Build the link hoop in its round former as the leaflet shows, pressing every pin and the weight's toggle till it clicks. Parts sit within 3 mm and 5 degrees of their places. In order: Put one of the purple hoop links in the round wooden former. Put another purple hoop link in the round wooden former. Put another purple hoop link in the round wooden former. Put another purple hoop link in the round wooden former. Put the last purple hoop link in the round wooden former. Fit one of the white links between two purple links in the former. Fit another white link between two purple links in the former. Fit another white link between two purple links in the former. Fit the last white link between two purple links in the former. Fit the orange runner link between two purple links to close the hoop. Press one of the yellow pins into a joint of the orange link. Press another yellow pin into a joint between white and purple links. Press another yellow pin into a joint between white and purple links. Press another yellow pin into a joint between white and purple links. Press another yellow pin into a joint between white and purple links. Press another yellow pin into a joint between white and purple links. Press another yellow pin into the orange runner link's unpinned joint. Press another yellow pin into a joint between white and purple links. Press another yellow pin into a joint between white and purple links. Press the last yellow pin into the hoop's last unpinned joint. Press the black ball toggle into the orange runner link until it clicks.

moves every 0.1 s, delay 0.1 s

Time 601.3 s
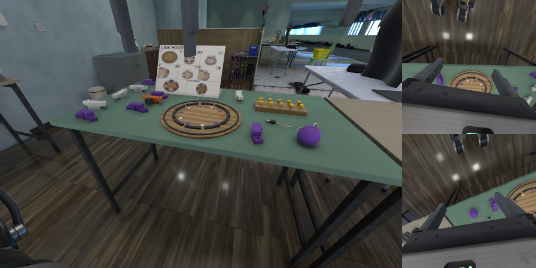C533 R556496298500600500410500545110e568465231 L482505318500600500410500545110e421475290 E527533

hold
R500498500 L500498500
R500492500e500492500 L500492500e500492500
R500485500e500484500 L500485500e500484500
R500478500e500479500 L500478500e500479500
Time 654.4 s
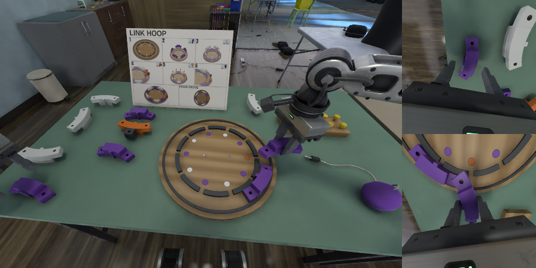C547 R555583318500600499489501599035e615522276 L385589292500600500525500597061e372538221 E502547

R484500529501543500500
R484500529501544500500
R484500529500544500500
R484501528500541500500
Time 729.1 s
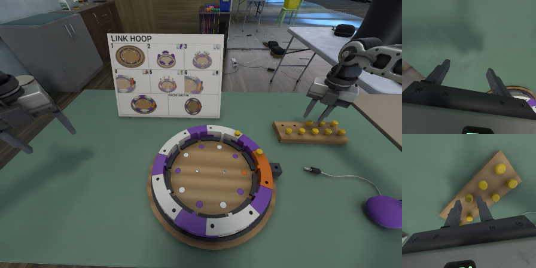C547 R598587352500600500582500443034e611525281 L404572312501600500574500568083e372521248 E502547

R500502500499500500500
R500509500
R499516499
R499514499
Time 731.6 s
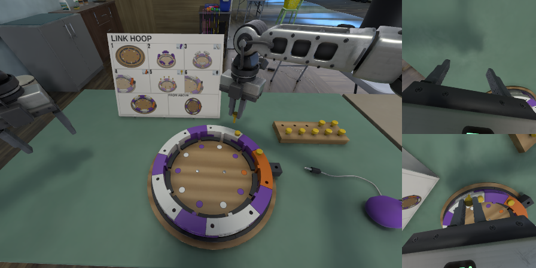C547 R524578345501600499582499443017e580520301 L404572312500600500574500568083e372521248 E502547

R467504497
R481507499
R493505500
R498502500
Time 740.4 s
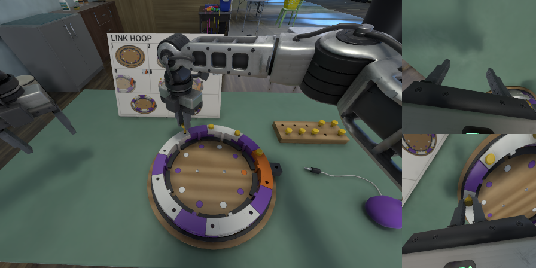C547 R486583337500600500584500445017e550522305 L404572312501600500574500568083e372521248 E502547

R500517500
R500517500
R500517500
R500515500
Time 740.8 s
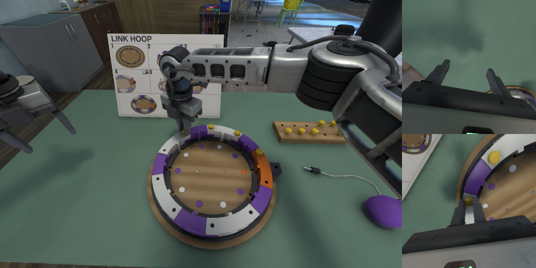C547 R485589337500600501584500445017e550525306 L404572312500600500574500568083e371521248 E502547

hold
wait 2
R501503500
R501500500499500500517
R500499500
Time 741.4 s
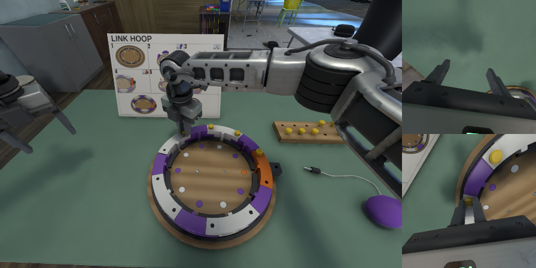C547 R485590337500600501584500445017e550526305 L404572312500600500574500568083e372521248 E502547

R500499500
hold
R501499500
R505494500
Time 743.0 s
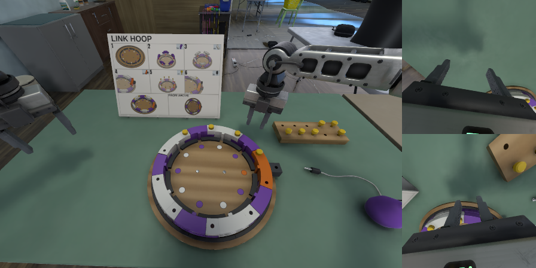C547 R549588344499600500590501456034e596523293 L404572312501600500574500568083e371521248 E502547

R565500508500497500500
R565500507500497500500
R565500507500496500500
R563500507500496499500e513500486
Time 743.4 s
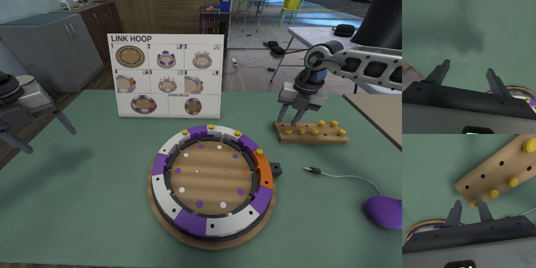C547 R576588348499600500592501461034e608524284 L404572312501600500574500568083e371521248 E502547

R561500507500496499500e508499492
R553500506500497500500
R544500505500498500500
R533500504500498499500
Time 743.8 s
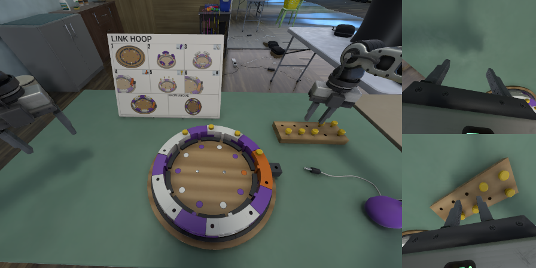C547 R601588350499600500594501465034e612525280 L404572312501600500574500568083e371521248 E502547

R522500503
R511500501
R504500500
hold
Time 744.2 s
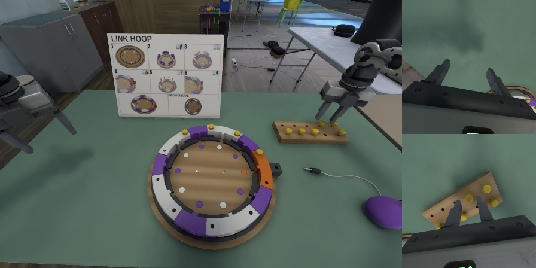C547 R609588351500600500594500467034e612525280 L404572312501600500574500568083e371521248 E502547

hold
R500508501500499500500
R500515501
R500514501
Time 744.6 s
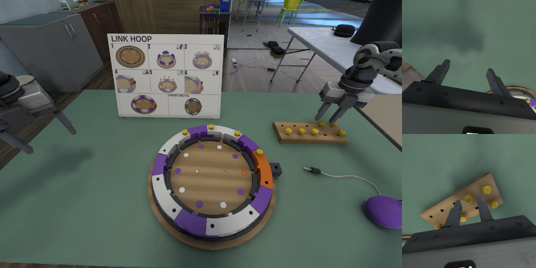C547 R609590352500600500595500468034e612526280 L404572312501600500574500568083e372521248 E502547

R500507500501500500466
hold
hold
hold
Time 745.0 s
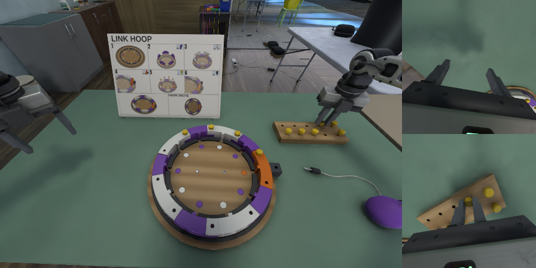C547 R609593352500600500595500468017e612527280 L404572312500600500574500568083e371521248 E502547

R500498500
R500490500
R499480500
R496468499
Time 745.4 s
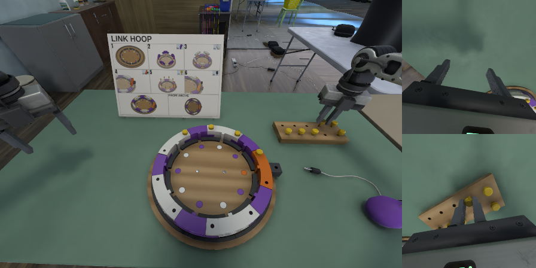C547 R609589352500600501595500468017e612526280 L404572312500600500574500568083e372521248 E502547

R488463497
R469471493
R450484488
R439494485e498493502
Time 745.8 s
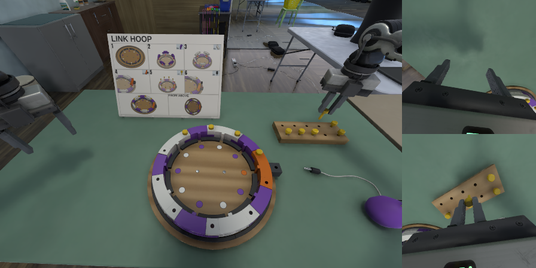C547 R600577350500600501595500468017e613522278 L404572312500600500574500568083e371521248 E502547

R435498485e494493506
R433501484e490495511
R434501484
R434500484
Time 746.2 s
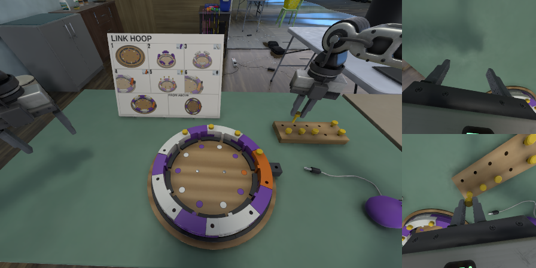C547 R569576342500600501595500468017e609518282 L404572312500600500574500568083e372521248 E502547

R434500485
R434500485
R434500484
R434500484e464494524
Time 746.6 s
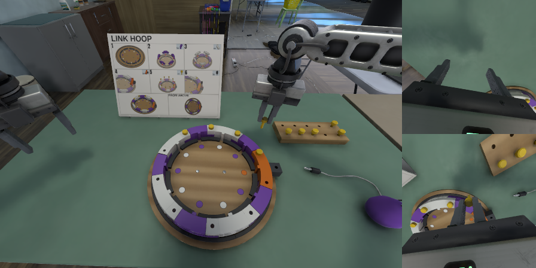C547 R544576336500600501595500468017e602518289 L404572312500600500574500568083e372521248 E502547

R434500485e460493523
R435500485
R435500485
R435500484
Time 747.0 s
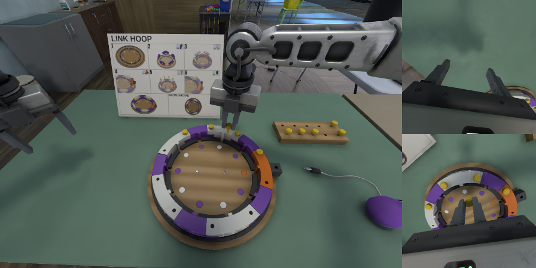C547 R516576329500600500595500468017e584515299 L404572312500600500574500568083e372521248 E502547

R434500484
R435500485
R437500486
R444501487
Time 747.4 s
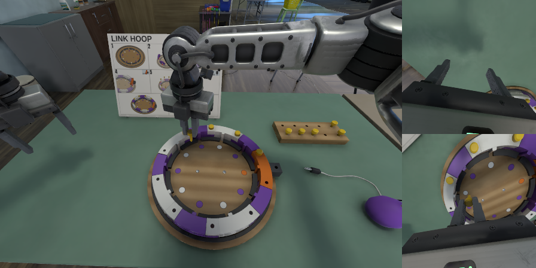C547 R485576321500600500595500468017e555516305 L404572312500600500574500568083e372521248 E502547

R454503489
R471508493
R487512497
R497509500
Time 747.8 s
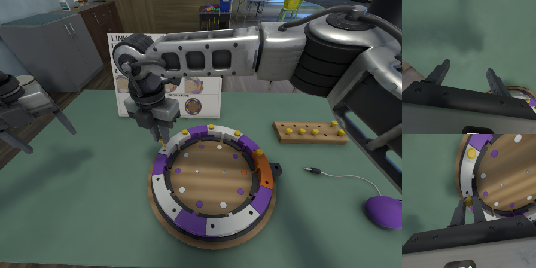C547 R472579318500600500595500468017e543517304 L404572312500600500574500568083e372521248 E502547

hold
hold
R501503502
R500506504
R500512503
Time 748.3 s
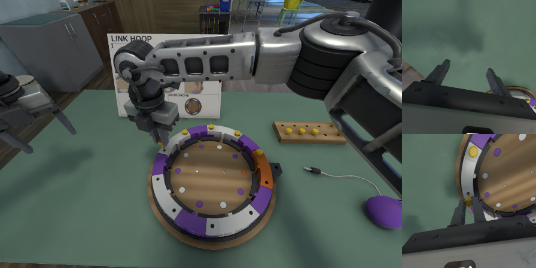C547 R471581318500600500595500468017e542518304 L404572312500600500574500568083e372521248 E502547

R500517501
R500519500
R500517500
R501516500
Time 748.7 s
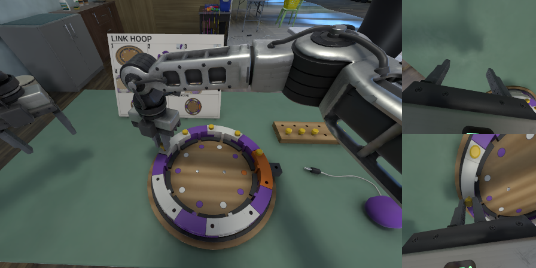C547 R471587319500600500595500468017e541522304 L404572312501600500574500568083e372521248 E502547

R501516500
R501515500
hold
hold
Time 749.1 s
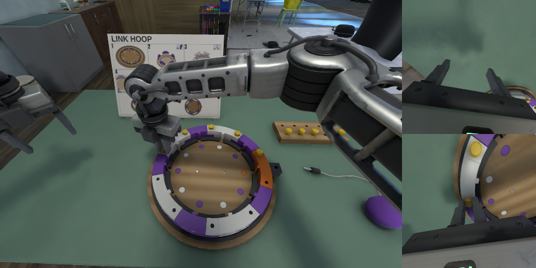C547 R471591319499600500595501468017e541524304 L404572312500600500574500568083e371521248 E502547

R501503501
R501500501499500499517
hold
R500499500500500500500
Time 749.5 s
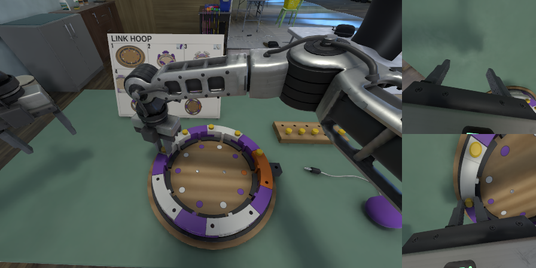C547 R472591319500600500595500468034e541524304 L404572312501600500574500568083e372521248 E502547

hold
R500498500
R505494501
R512490502500499500500
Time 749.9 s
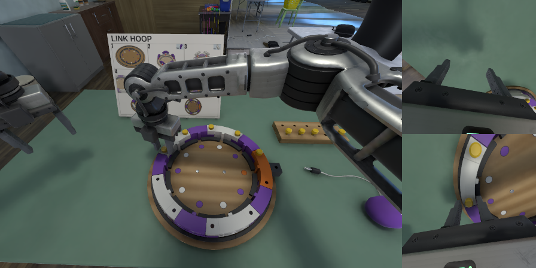C547 R472590319500600500595500468034e541524304 L404572312501600500574500568083e372521248 E502547

R528492504500498500500
R544497506500497500500
R557499508500497500500
R562500508499496500500
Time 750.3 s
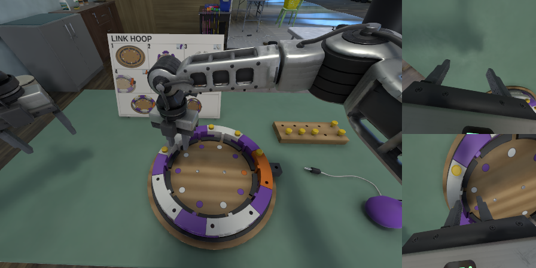C547 R486587321500600501596501471034e553521305 L404572312501600500574500568083e372521248 E502547

R563500508499496500500
R564500508500496499500e554496487
R564500509500496499500e551495483
R564500509500496500500
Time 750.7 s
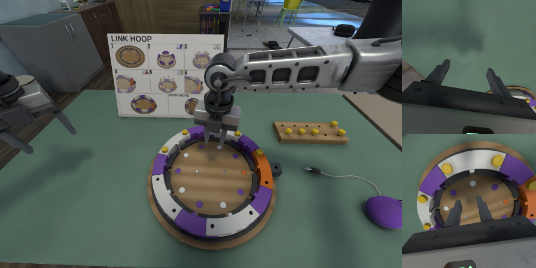C547 R513587325500600501597500476034e577520302 L404572312501600500574500568083e371521248 E502547

R564501508499497500500
R565500508499496499500
R564500509500496499500
R564500509500496499500
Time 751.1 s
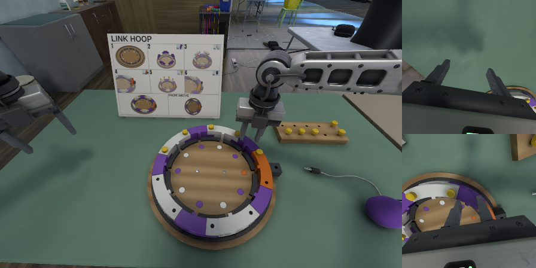C547 R540587329500600500598500482034e598520292 L404572312501600500574500568083e371521248 E502547

R564500508500496500500
R564500508500496500500e527501471
R564500509500497499500e521500475
R564500509500496499500e518501476
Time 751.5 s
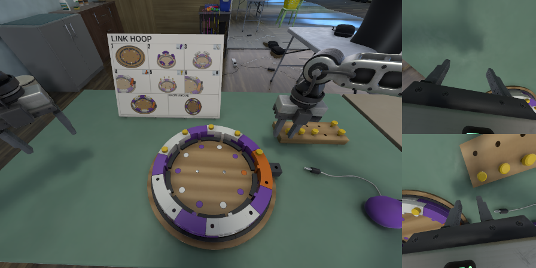C547 R571587333500600500599500488034e614521276 L404572312501600500574500568083e371521248 E502547

R564500508500496500500
R564500508500496500500
R563500509500496499500
R560500509500496499500
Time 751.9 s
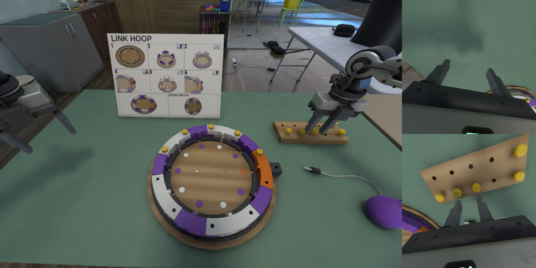C547 R595587336499600500600501493034e619522270 L404572312501600500574500568083e371521248 E502547

R551500507500497499500
R542500505500498499500
R531500504500498500500
R523500504500498500500
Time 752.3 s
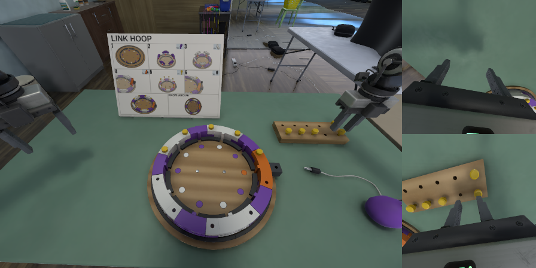C547 R617587339500600499600500498034e620524268 L404572312501600500574500568083e371521248 E502547

R512500503
hold
hold
hold
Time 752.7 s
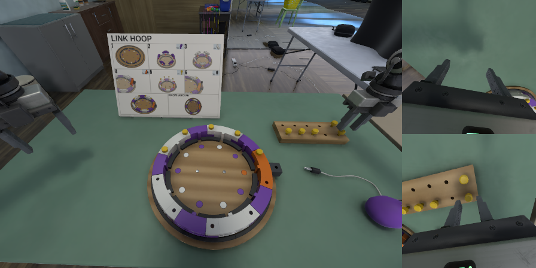C547 R620587340500600499600500499034e620524269 L404572312501600500574500568083e372521248 E502547

R500508501
R500516501501500499500
R500515500
R500507500500500500466
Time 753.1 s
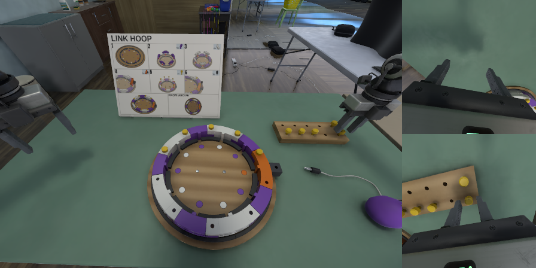C547 R620591340501600500600499499034e620525269 L404572312500600500574500568083e372521248 E502547

R500502500
hold
hold
R500499500
R499491500
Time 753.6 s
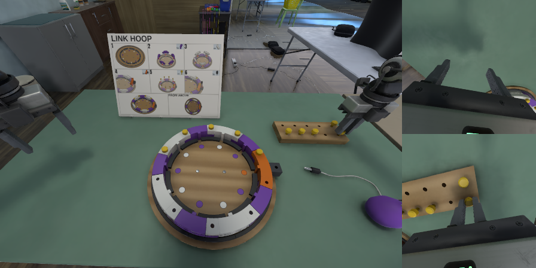C547 R620592340501600500600499499017e620526269 L404572312500600500574500568083e372521248 E502547

R499480500
R496468499e501485496
R488463496e502484494
R469471491
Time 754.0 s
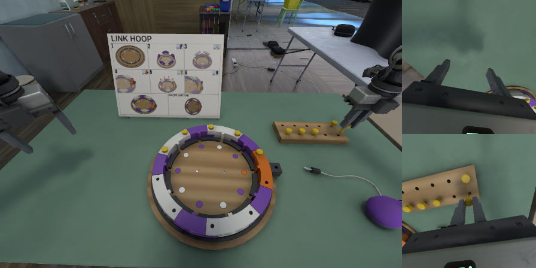C547 R619583340500600500600500499017e620523268 L404572312500600500574500568083e371521248 E502547

R451484486
R440494483
R436499481
R434500481
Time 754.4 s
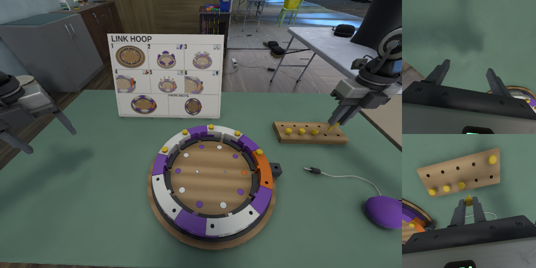C547 R598576334501600500600499499017e621520265 L404572312500600500574500568083e372521248 E502547

R434501481e492494513
R434501480e489493517
R434501480e485493522
R434501481e481493526
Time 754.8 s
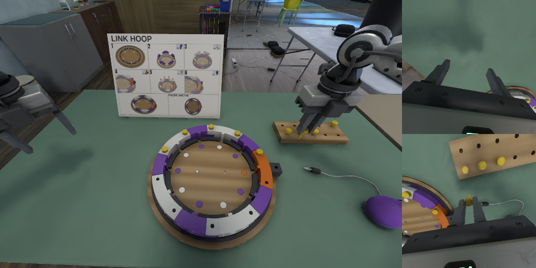C547 R570576325501600500600499499017e618518270 L404572312500600500574500568083e372521248 E502547

R434500481
R435500481
R435501481
R435501481
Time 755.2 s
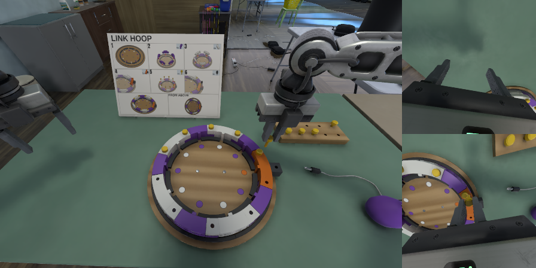C547 R543576317501600500600499499017e608515282 L404572312500600500574500568083e372521248 E502547

R435500481e454492532
R435500481e450491529
R435500481
R436501481
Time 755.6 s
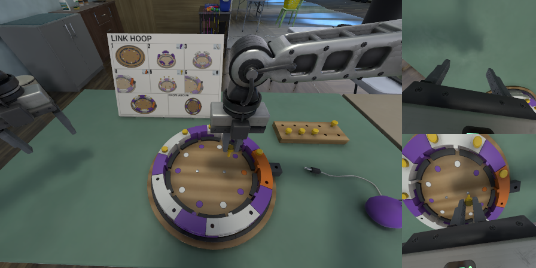C547 R515576308501600500600499499017e588512296 L404572312500600500574500568083e372521248 E502547

R436501481
R436500481
R437500482
R445501484
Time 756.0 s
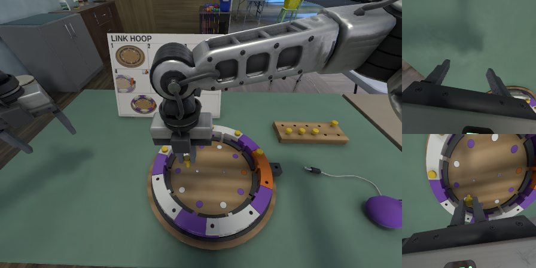C547 R488577300501600500600499499017e562511303 L404572312500600500574500568083e372521248 E502547

R455503487
R472508492
R487512497
R497510500
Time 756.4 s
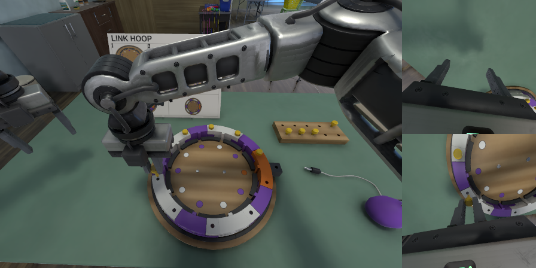C547 R471579295501600500600499499017e542513303 L404572312500600500574500568083e372521248 E502547

R500504501
hold
hold
R500500501
R500502502
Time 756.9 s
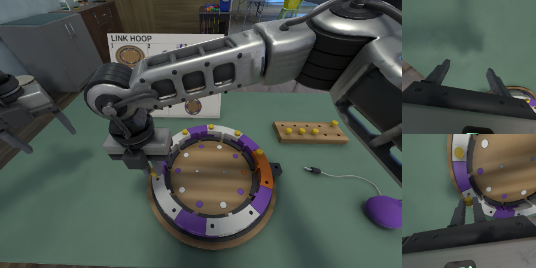C547 R471581295500600500600500499017e541514303 L404572312500600500574500568083e372521248 E502547

R501510501
R501517500
R500519500
R500517500
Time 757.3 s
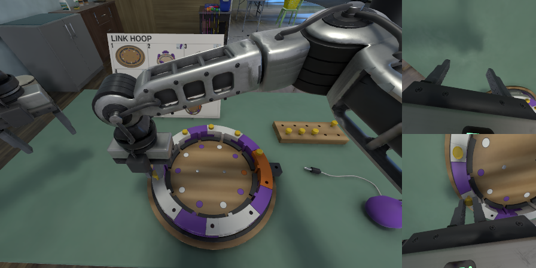C547 R471585296500600500600500499017e541516303 L404572312500600500574500568083e372521248 E502547

R500517500
R500517500
R500514500
hold
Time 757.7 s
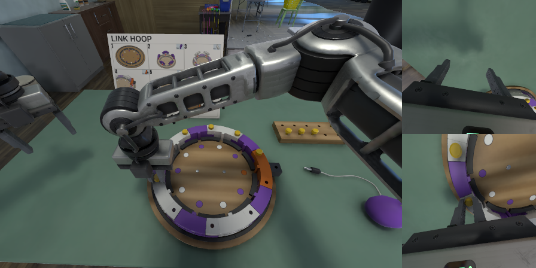C547 R471590296500600500600500499017e541519304 L404572312500600500574500568083e371521248 E502547

hold
R500503500
R500499501500500500517
hold
R500499500
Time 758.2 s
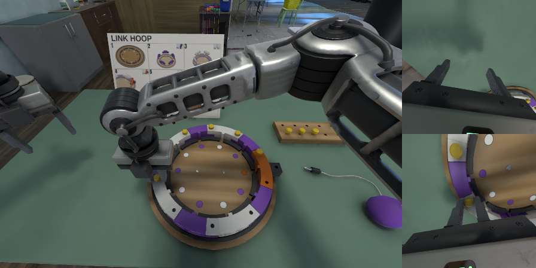C547 R471590296501600500600499499034e541519303 L404572312501600500574500568083e372521248 E502547

hold
R501498500
R506494502
R514491505
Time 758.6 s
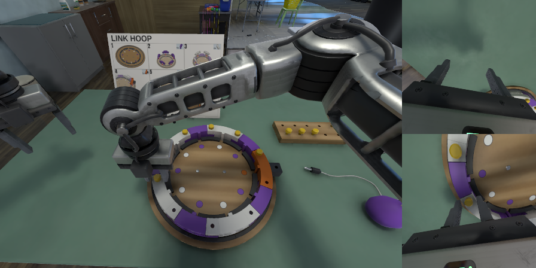C547 R471589296500600500600500499034e541519304 L404572312501600500574500568083e372521248 E502547

R530493511
R546497517
R557500521
R562500523
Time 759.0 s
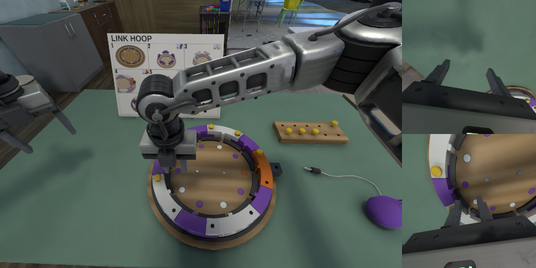C547 R486587301500600500600500499034e553516305 L404572312501600500574500568083e371521248 E502547

R563500523
R564500523e559496484
R564500523
R564500523
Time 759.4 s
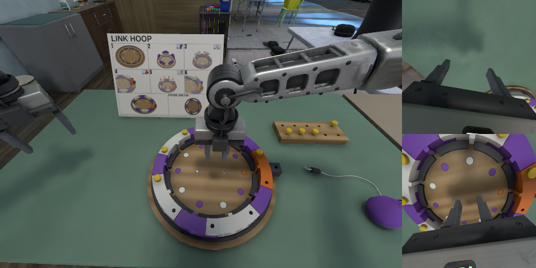C547 R513587311500600500600500499034e579516301 L404572312501600500574500568083e371521248 E502547

R563501523
R563500523
R564500524
R564500524
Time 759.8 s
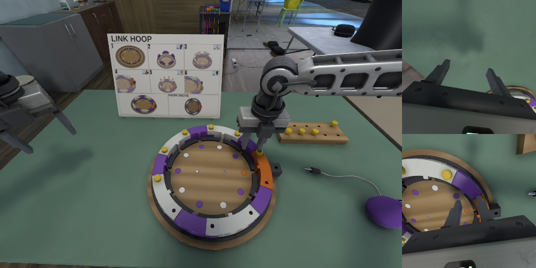C547 R540587321500600500600500499034e600517290 L404572312501600500574500568083e372521248 E502547

R564501523e526502474
R564500523e521502477
R563499524e517503480
R563500523e512504485
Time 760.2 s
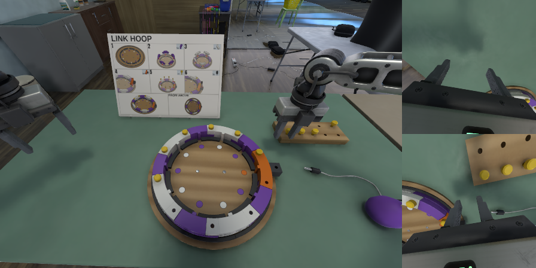C547 R568587332500600500600500498034e612519278 L404572312501600500574500568083e372521248 E502547

R564501523e508505490
R564500524e504504495
R562500523501500500500e501503499
R560500522
